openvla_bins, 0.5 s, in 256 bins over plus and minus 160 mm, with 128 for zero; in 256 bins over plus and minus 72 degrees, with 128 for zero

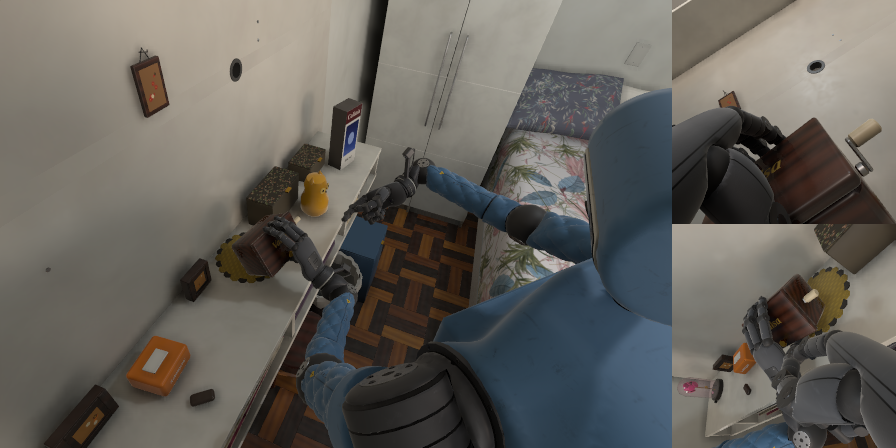R 83 -14 917, -30 66 -68, -85 14 51, 0, tips 35 77 95, 30 110 120, 6 40 65, -13 38 59. L -148 42 961, -87 -25 43, 7 80 60, 96, tips 17 15 121, 29 -105 123, 6 -102 125, -18 -105 122. Camera 823, 9 -73 -68

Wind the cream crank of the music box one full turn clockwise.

129 128 128 128 128 128 0 128 128 128 128 128 128 128 128 128 128 128 128 106 136 151 118 138 115 233 128 128 128 128 128 128 128 128 128 128 128 128
